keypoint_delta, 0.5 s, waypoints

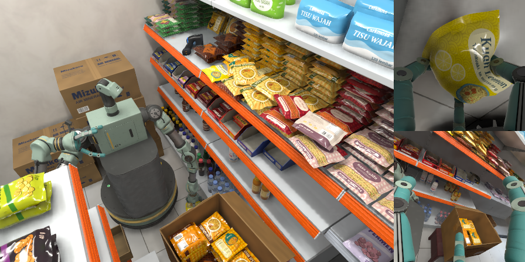R -496 776 839, 97 7 23, 24 -3 -97, 142, tips 0 -82 147, 71 41 147, -71 41 147. L -133 1743 1078, 0 100 2, 6 2 -100, 77, tips 0 53 147, 37 -23 146, -37 -22 146. Camera 1764, -4 67 74, 100 7 0

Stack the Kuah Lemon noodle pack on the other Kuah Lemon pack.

R500500500 L501448492499501504499501495t500497500i499501500m501501500
